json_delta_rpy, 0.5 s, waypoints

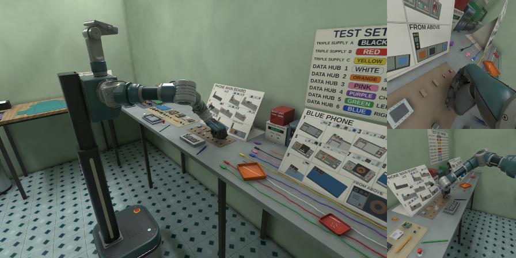R 565 -334 10, 6 -3 -100, 38 -93 5, 2, tips 18 34 106, 18 58 108, 6 44 68, -10 42 60, -22 41 54. Base. Camera -192 -1189 565, 51 76 -39, 82 -58 -5

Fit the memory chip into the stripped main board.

{"arm": {"position": {"x": 0.2, "y": 0.0, "z": 2.9}, "grip": 0.00, "thumb": {"thumb_x": -0.4, "thumb_y": 1.6, "thumb_z": -0.7}, "index": {"index_x": 0.1, "index_y": -1.7, "index_z": -0.7}, "middle": {"middle_x": 0.0, "middle_y": 0.0, "middle_z": 2.4}, "ring": {"ring_x": 0.1, "ring_y": -1.2, "ring_z": 2.4}, "little": {"little_x": 0.0, "little_y": -1.0, "little_z": 2.0}}, "base": {"forward": 0.0, "left": -0.1, "turn_left": 0.0}}
